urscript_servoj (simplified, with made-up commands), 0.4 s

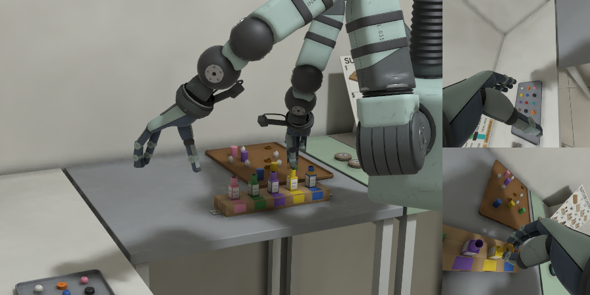R joints 146 1 24 136 51 -9 84, 377 -260 901, 0 1 -100, 28 -96 -1, 14, tips 12 24 105, 20 51 105, 5 51 105, -8 36 47. L joints 170 -13 -36 129 -34 -11 -11, 433 289 1053, 0 0 -100, -100 0 0, 81, tips 13 10 103, 18 -89 104, 3 -89 105, -11 -90 102. Torso joints 680. Base. Camera -109 1373 1444, 36 -89 -29, -92 -38 0
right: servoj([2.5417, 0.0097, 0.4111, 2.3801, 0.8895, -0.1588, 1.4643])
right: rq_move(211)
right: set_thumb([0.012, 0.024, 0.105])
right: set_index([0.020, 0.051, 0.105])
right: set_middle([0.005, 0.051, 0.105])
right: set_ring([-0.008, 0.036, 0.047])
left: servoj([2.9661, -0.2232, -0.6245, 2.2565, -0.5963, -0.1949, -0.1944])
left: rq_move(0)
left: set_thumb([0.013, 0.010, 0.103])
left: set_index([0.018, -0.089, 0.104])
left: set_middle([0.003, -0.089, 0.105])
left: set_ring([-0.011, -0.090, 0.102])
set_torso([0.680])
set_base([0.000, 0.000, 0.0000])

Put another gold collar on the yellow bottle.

right: servoj([2.5216, 0.0085, 0.4029, 2.3820, 0.8872, -0.1377, 1.4734])
right: rq_move(255)
right: set_thumb([0.013, 0.036, 0.101])
right: set_index([0.019, 0.045, 0.103])
right: set_middle([0.005, 0.046, 0.103])
set_base([0.000, 0.000, 0.0003])
